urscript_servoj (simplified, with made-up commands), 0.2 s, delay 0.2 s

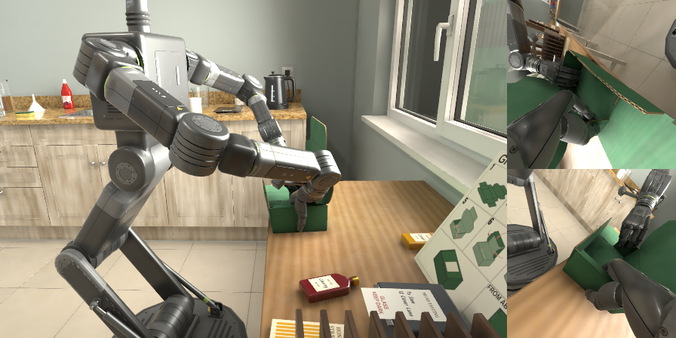R joints 61 25 -84 65 107 -66 -86, 452 -78 778, -1 0 -100, -41 91 0, 3, tips 16 46 122, 19 65 125, 4 63 124, -13 61 121, -28 83 110. L joints 59 56 -98 113 34 -27 -12, 410 155 801, 49 10 -87, -10 99 5, 0, tips 16 -36 124, 21 -50 126, 6 -50 125, -14 -48 122, -28 -49 109. Torso joints 338. Base. Camera 524 -955 1216, -21 93 -29, 98 21 -3
right: servoj([1.0711, 0.4375, -1.4670, 1.1302, 1.8740, -1.1509, -1.5095])
right: rq_move(248)
right: set_thumb([0.016, 0.046, 0.122])
right: set_index([0.019, 0.065, 0.125])
right: set_middle([0.004, 0.063, 0.124])
right: set_ring([-0.013, 0.061, 0.121])
right: set_little([-0.028, 0.083, 0.110])
left: servoj([1.0362, 0.9703, -1.7091, 1.9678, 0.5872, -0.4694, -0.2047])
left: rq_move(255)
left: set_thumb([0.016, -0.036, 0.124])
left: set_index([0.021, -0.050, 0.126])
left: set_middle([0.006, -0.050, 0.125])
left: set_ring([-0.014, -0.048, 0.122])
left: set_little([-0.028, -0.049, 0.109])
set_torso([0.338])
set_base([0.000, 0.000, 0.0000])

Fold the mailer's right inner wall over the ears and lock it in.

right: servoj([1.0697, 0.4385, -1.4684, 1.1332, 1.8708, -1.1457, -1.5047])
right: rq_move(255)
right: set_thumb([0.021, 0.081, 0.099])
right: set_index([0.020, 0.043, 0.116])
right: set_middle([0.004, 0.052, 0.119])
right: set_ring([-0.012, 0.056, 0.119])
left: servoj([1.1100, 1.0264, -1.6881, 2.1219, 0.6209, -0.5743, -0.1373])
left: rq_move(238)
left: set_thumb([0.016, -0.032, 0.123])
left: set_index([0.021, -0.059, 0.126])
left: set_middle([0.007, -0.057, 0.124])
left: set_ring([-0.013, -0.056, 0.122])
left: set_little([-0.027, -0.057, 0.109])
set_torso([0.339])
set_base([0.000, 0.000, -0.0001])
